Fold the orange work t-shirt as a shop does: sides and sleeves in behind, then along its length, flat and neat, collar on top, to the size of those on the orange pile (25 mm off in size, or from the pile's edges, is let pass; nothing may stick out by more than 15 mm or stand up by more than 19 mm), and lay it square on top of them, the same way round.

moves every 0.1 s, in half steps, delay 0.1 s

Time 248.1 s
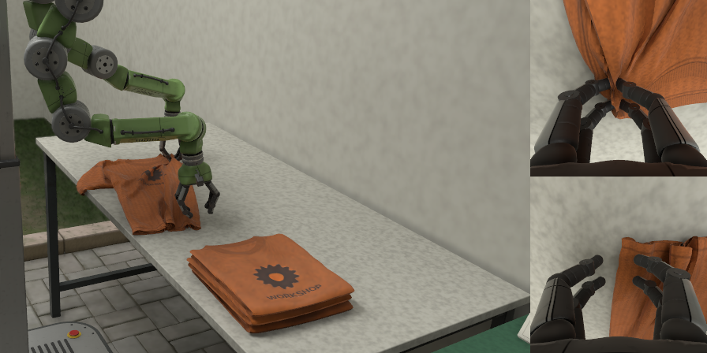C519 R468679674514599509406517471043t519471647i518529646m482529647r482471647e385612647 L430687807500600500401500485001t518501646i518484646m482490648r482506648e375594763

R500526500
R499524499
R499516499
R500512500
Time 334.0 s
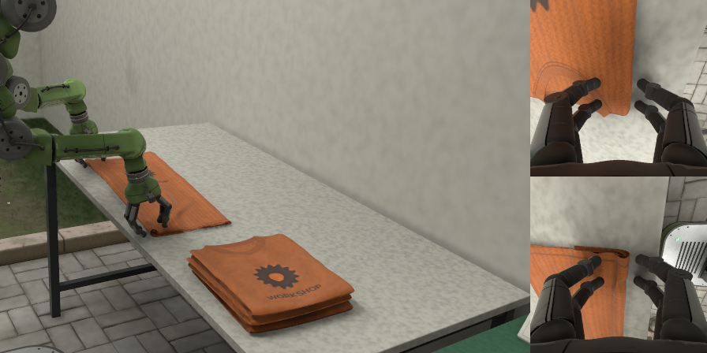C519 R436685653522597513417525451047t518469646i518532646m482531647r482469646e359611602 L363684782522597513417525451051t519533647i518467646m482466647r482533646e323609702

R472488483492500512500 L472488483493500510500
R471480484491500516500 L471480482492500515500
R478472488490500517500 L475474483491500516500
R485466492490500517500 L482468487490500517500
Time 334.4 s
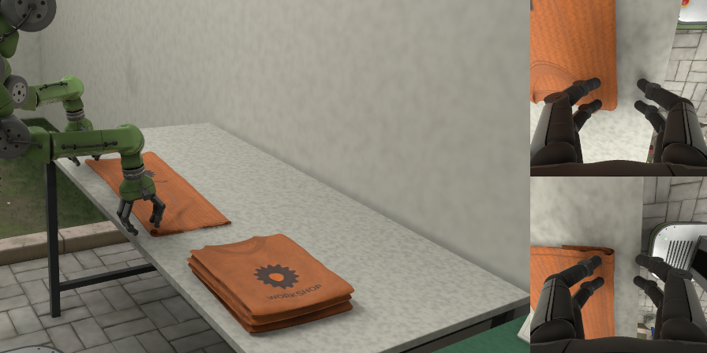C519 R431682650514599508415517450047t518469646i518532646m482531647r482469646e359610602 L358682779515598509415518450051t519533647i518467646m482466647r482533646e323608702

R491462498492502515500 L490464491491502516500
R493462502494504513500 L497462494492504515500
R494464503493504510500 L500464494493504510500
R497466503496504507500 L501466496496504507500
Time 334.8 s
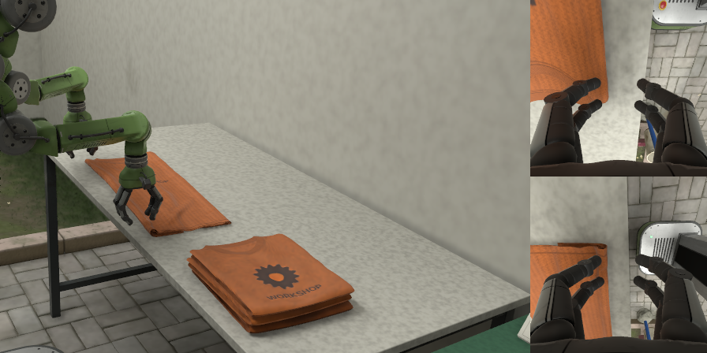C519 R428674650503600502413503451047t518469646i518532646m482531647r482469646e363607605 L356674776503600502413504451051t519533647i518467646m482467647r482533646e325605704

R497476500 L500474497
R499484499 L500482497497502503500
R499492499499500501500
hold
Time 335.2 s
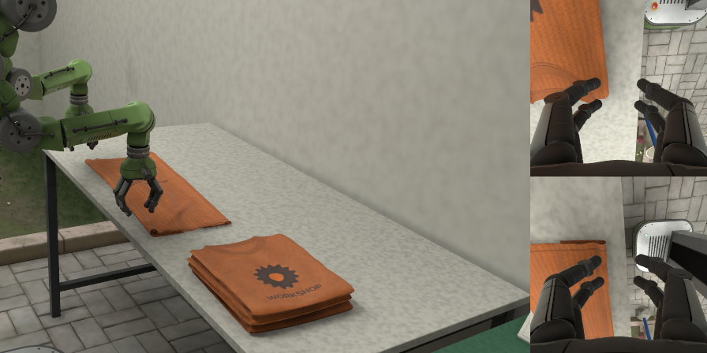C519 R428670650501600501412501452047t518469646i518532646m482531647r482469646e364606606 L356669776500600500412500452051t519533647i518467646m482467647r482533646e325603705

hold
hold
R497496503500502500500t500494501i500506501m500507500r500494501e500486500 L501496499t500506500i500494500m500494500r500506500e500486500
R495492509t500492501i500507501m500508500r500492501e503488500 L506492497500502500500e501484501
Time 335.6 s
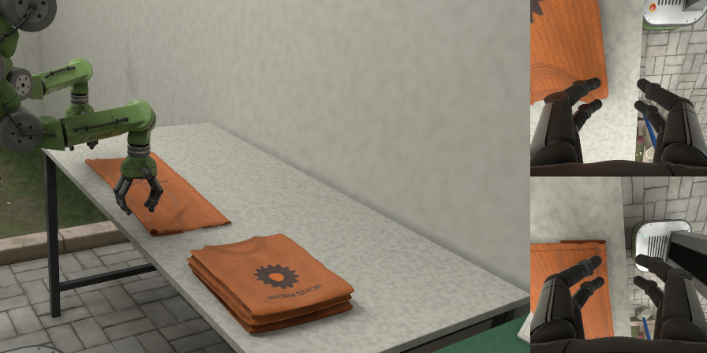C519 R428670650500600500412500452047t518469646i518532646m482531647r482469646e365606606 L356670776500600500412500452051t519533647i518467646m482467647r482533646e325603705

R490486517500506500500t500493500i500507500r500493500 L514486497501506499500m500495500e503490503
R484482526500508500500 L520484493500508500500e504500501
R479472538501510499500 L528476493500510500500
R474470547501514501500 L538472491500512500500
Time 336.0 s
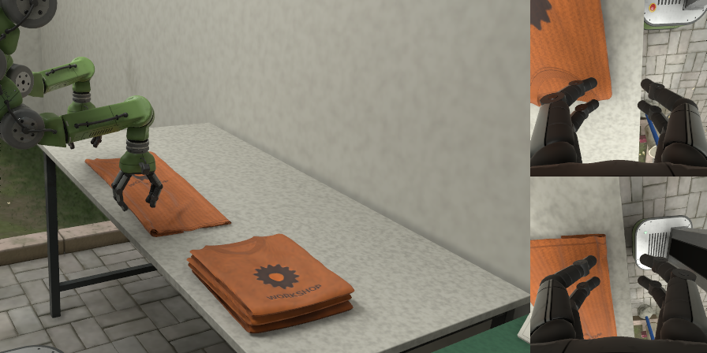C519 R425666655500600500410500456062t518461646i518539647m482538647r482462647e366604606 L359667775500600500410500456062t519539647i518461646m482461647r482539646e326601706

R470472557501516501500 L545474487500516500500
R465478565500520500500 L550476483500518500500
R461482570500520500500 L553480480500518500500
R461486570501520501500 L554484479499520499500
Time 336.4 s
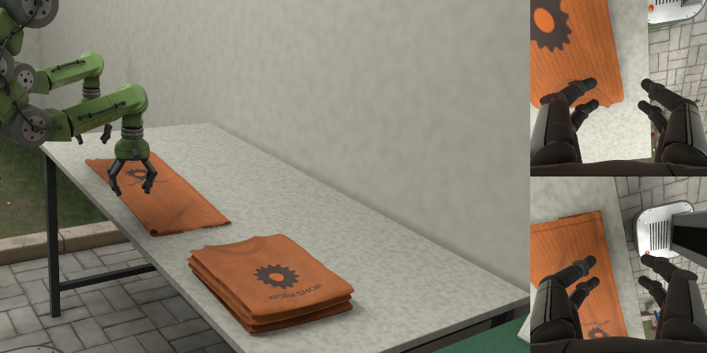C519 R419661667501600499405500468062t518461646i518539646m482538647r482461647e370605609 L369661773500600501406500467062t519539647i518461646m482461647r482539646e329599707

R460488571501522501500 L554486476499522499500
R460488571501522501500 L554486476501522499500
R458488573501522501500 L555488472500522500500
R458490573501522501500 L555490472499522499500
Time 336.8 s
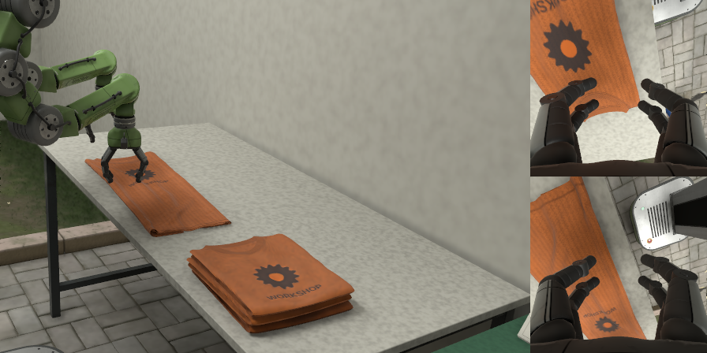C519 R411659683500600499401500483062t518461646i518539646m482539647r482461647e374605617 L381659768500600501402500482062t519539647i518461646m482461647r482539646e332598709

R457492574501522501500 L557490470499524499500
R457494574501522501500 L557492468500524500500
R459494568503522500500 L552492469500522500500
R465496560503520500500 L545494471500520497500
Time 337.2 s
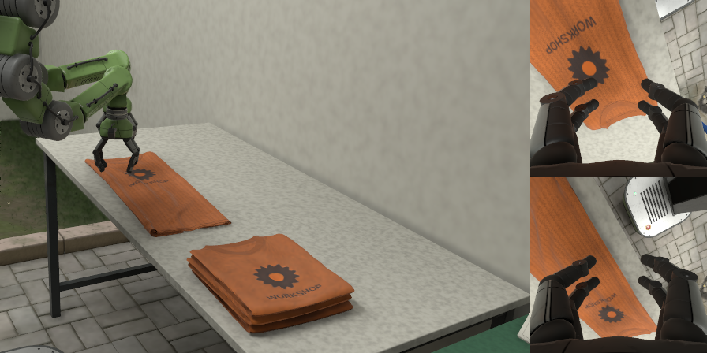C519 R402657699500600499400500500062t518461646i518539646m482539647r482461647e377605628 L393657762499600500400499499062t519539647i518461646m482461647r482539646e337597710

R471498547501516501500 L536496476500518497500
R475496537501512501500 L527498479500514500500
R484496523501508501500 L519498485500508500500
R491498513 L511498488499504499500
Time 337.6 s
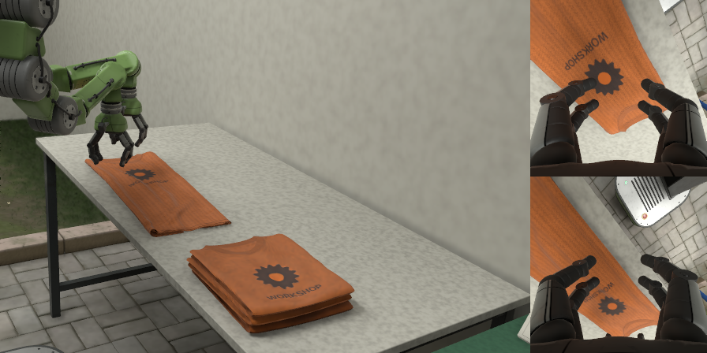C519 R396657709500600500401500511062t518461646i518539646m482539647r482461647e377604635 L400657758500600500401500511062t519539647i518461646m482461647r482539646e340597710

R496500504500502500500 L504498493499502499500
L500498497
hold
hold
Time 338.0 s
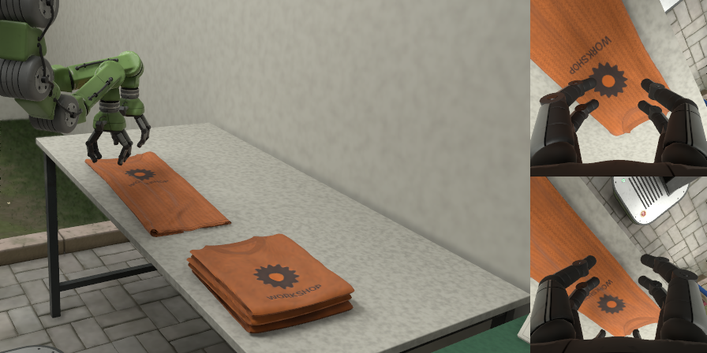C519 R395657710500600500401500512062t518461646i518539646m482539647r482461647e377604636 L401657757500600500401500512062t519539647i518461646m482461647r482539646e340597710

hold
B499504495
B498510486
B498518474
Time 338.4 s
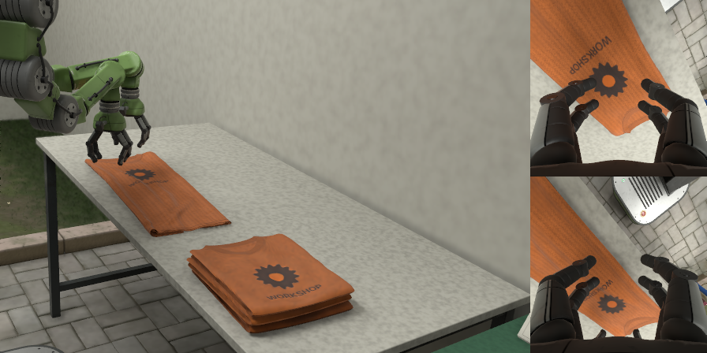C519 R396657710500600500401500514062t518461646i518539646m482539647r482461647e376604636 L402657756500600500401500514062t519539647i518461646m482461647r482539646e340597711

B497525464
B496533454
B496539446
B496544438
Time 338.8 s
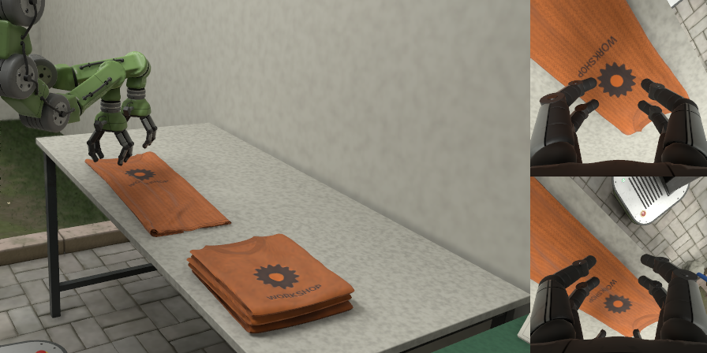C519 R396657711500600500404500526062t518461646i518539646m482539647r482461647e367604641 L409657757500600500403500526062t519539647i518461646m482461647r482539646e341597719

B496548431
B495552425
B495555421
B495557419
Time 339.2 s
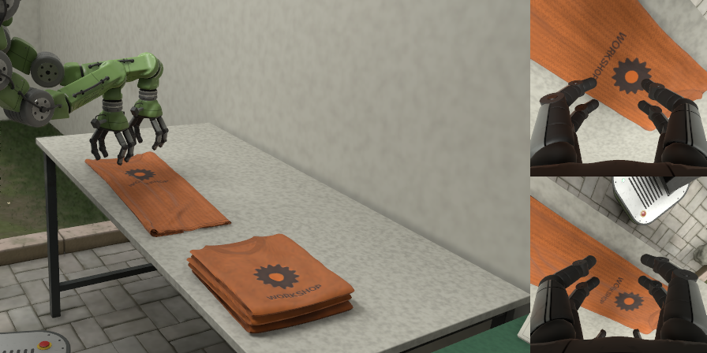C519 R397657714500600500411500546062t518461646i518539646m482539647r482461647e354604651 L419657755500600500411500546062t519539647i518461646m482461647r482539646e345597733

B496559418
B496559418
B496557419
B495554422
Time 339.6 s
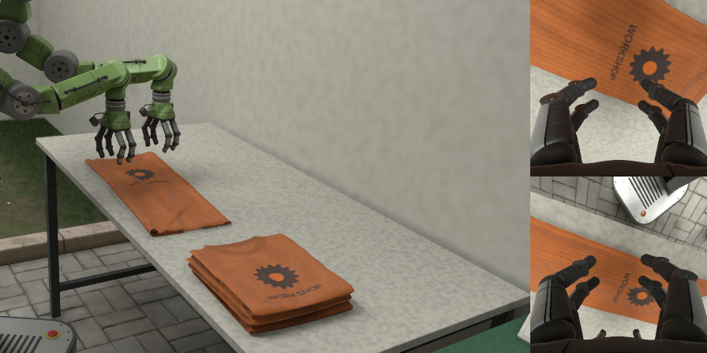C519 R399657717500600500425500566062t518461646i518539646m482539647r482461647e343604665 L430657752500600500425500566062t519539647i518461646m482461647r482539646e354597747

B495551427
B496548433
R496498496 B496543439
B496537447
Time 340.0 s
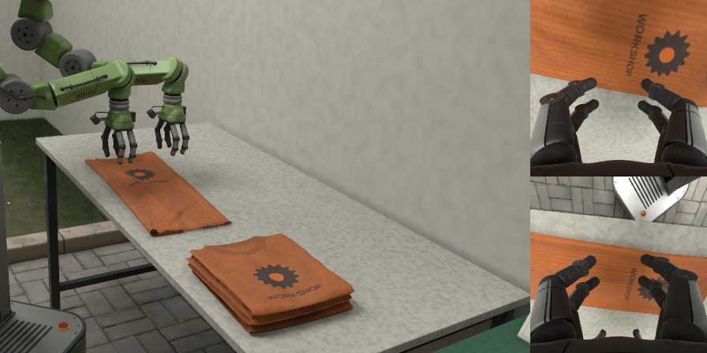C519 R401657718500600500440500580062t518461646i518539646m482539647r482461647e335604679 L439657746500600500439500580062t519539647i518461646m482461647r482539646e363597757

B497530456
B497524466
B498516477
B499508488
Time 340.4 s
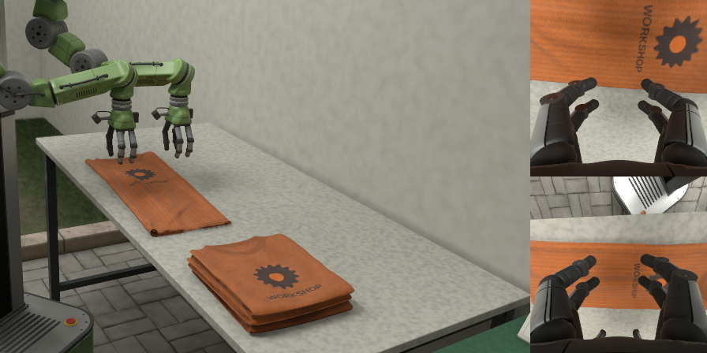C519 R403657718500600500448500586062t518461646i518539646m482539647r482461647e333604686 L443657742500600500448500586062t519539647i518461646m482461647r482539646e368597761

hold
hold
hold
hold
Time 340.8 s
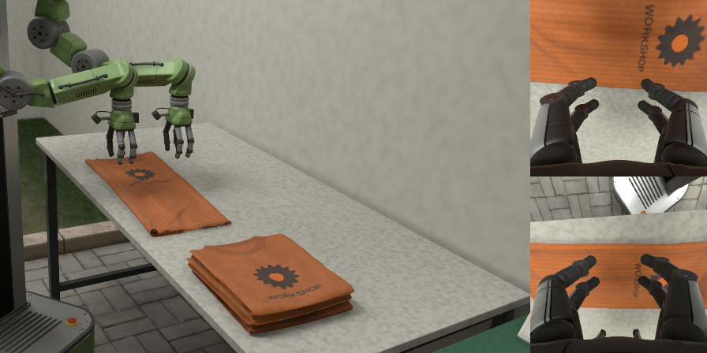C519 R403657717500600500449500586062t518461646i518539646m482539647r482461647e333604687 L443657741500600500449500586062t519539647i518461646m482461647r482539646e369597761

hold
R499506504 L499506504
R501514504 L501514504
R503530506 L503528506
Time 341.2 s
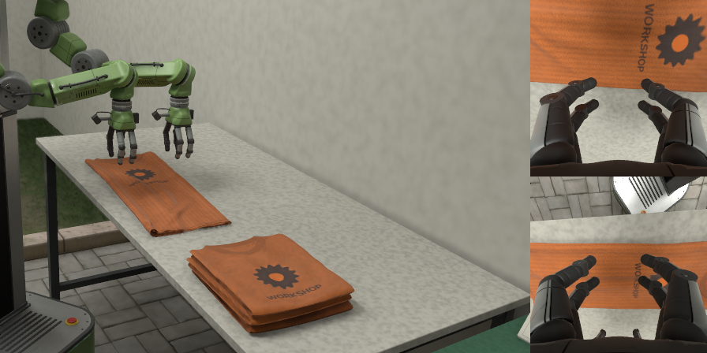C519 R403658718500600500449500586062t518461646i518539646m482539647r482461647e333604687 L443658742500600500449500586062t519539647i518461646m482461647r482539646e369597761

R506542509 L503542508
R506554511 L503554508
R506558511 L503558508
R504560510 L502560510
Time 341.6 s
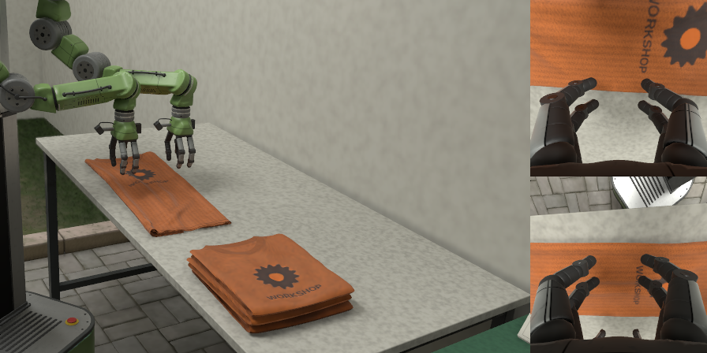C519 R405669721499600500449500586062t518461646i518539646m482539647r482461647e335606688 L445669744499600500449500586062t519539647i518461646m482461647r482539646e370600762

R501558508 L501558508
R499556504 L501554506
R498548502 L500550502
R498536500 L498536500
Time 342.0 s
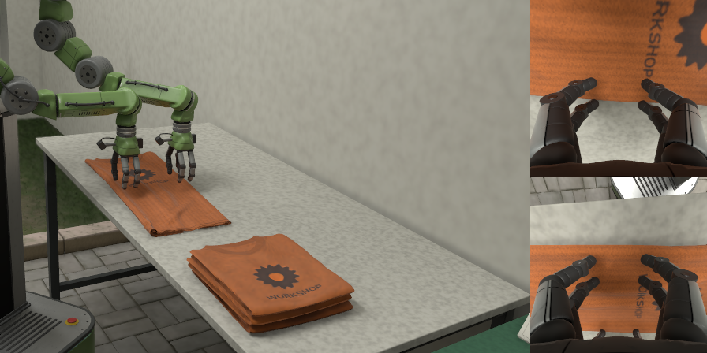C519 R405680722499600499449500586062t518461646i518539646m482539647r482461647e336608689 L446680745499600500449500586062t519539647i518461646m482461647r482539646e371602762

R500522500 L496522499
R496516501 L498514500
R498514500 L498514500
R498512498 L496512499
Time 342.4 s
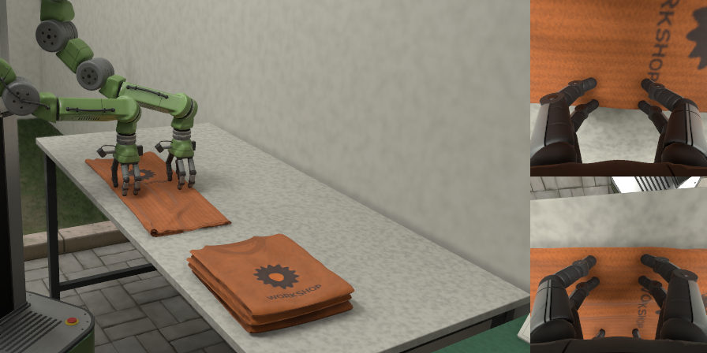C519 R405686722500600500449500586062t518461646i518539646m482539647r482461647e337609690 L446686746500600500449500586062t519539647i518461646m482461647r482539646e373604762

R498508498 L498508498
R498506498
L496506499r500500501
hold
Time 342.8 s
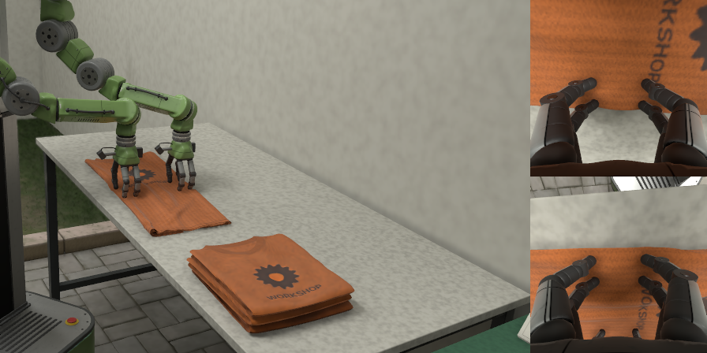C519 R405686722500600500449500586062t518461646i518539646m482539647r482461646e337609690 L446686745500600500449500586062t519539647i518461646m482461646r482539646e373604762

Rm500501500
Ri500500501
Rr500499501
Lt499499500m500499500
Rt500503500i500497500m500497500r500502500 Lt499497500i500503500m500502500r500497500
Rt500505500i500495500m500495500r500505500 L496504501t500495500i500505500m500505500r500495500
hold
Rt500505500i500495500m500495500r500505500 Lt500495500i500505500m500505500r500495500
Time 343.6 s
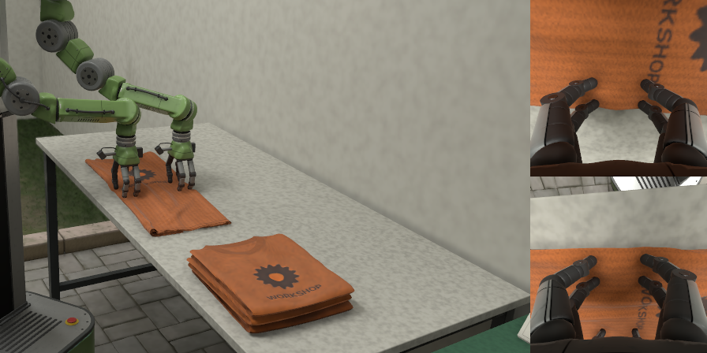C519 R406686722500600500449500586057t518464646i518537647m482537646r482463646e337609690 L446686745500600500449500586057t518537647i518464646m482463646r482538646e373604761

Rt500505500i500495500m500495500r500505500 Lt500495500i500505500m500505500r500495500
Rt500505500i500495500m500495500r500505500 Lt500495500m500505500r500495500
Rt500505500i500495500m500495500r500505500 Lt500495500i500505500m500505500r500495500
Rt500505500i500495500m500495500r500505500 Lt500495500i500505500m500505500r500495500
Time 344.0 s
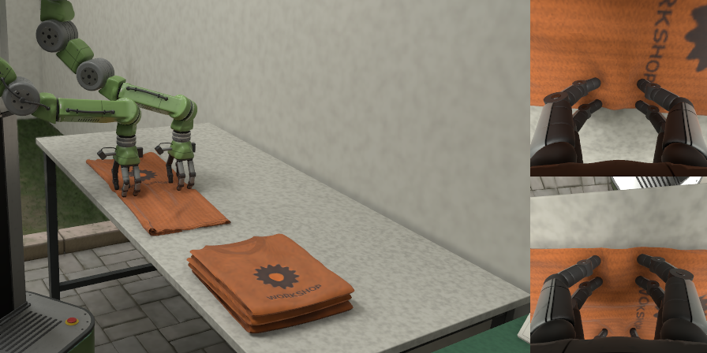C519 R406686722500600500449500586048t518469646i518533647m482533646r482468646e337609690 L446686745500600500449500586049t518532647i518468646m482468646r482534646e373604761

Rt500505500i500495500m500495500r500505500 Lt500495500m500505500
Rt500505500i500495500m500495500r500505500 Lt500495500i500505500m500505500r500495500
Rt500505500i500495500m500495500r500505500 Lt500495500i500505500m500505500
Rt500505500i500495500m500495500r500504500 Lt500495500m500505500r500496500
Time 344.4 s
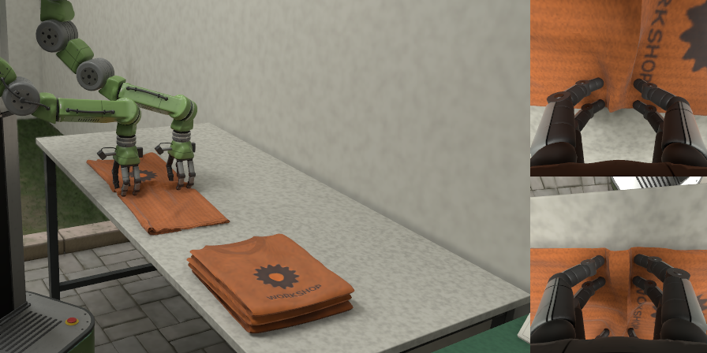C519 R406686722500600500449500586040t518474647i518529647m482529646r482472646e337609690 L446686745500600500449500586041t518528647i518471646m482472646r482530646e373604761

Rt500505500i500495500m500495500r500504500 Lt500495500i500504500m500504500r500496500
Rt500505500i500495500m500496500r500504500 Lt500495500i500504500m500505500r500496500
Rt500505500i500495500m500496500r500504500 Lt500494499i500504500r500496500
Rt500505500i500495500m500496500r500504500 Li500504500m500504500r500496500
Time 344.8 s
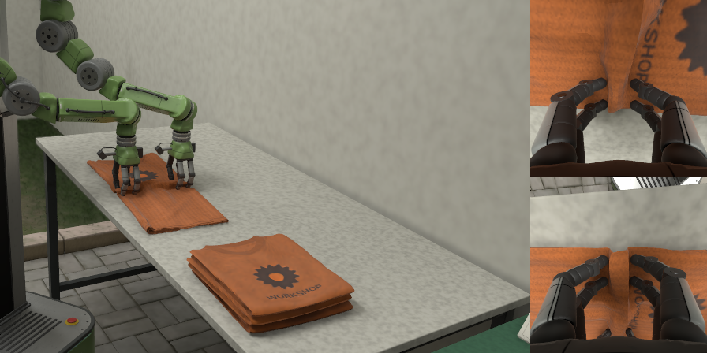C519 R406686722500600500449500586028t518480647i518524647m482524646r482476646e337609690 L446686745500600500449500586030t518522647i518476646m482477646r482525646e373604761

Rt500505500i500495500m500496500r500504500 Lt500495499i500504500m500505500r500496500
Rt500505500i500495500m500496500r500504500 Lt500496500i500504500
Rt500505500i500495500m500496501r500504501 Lt500496500i500504500m500505500r500496500
Rt500505500i500495500m500496501r500504501 Lt500496500i500504500m500505500
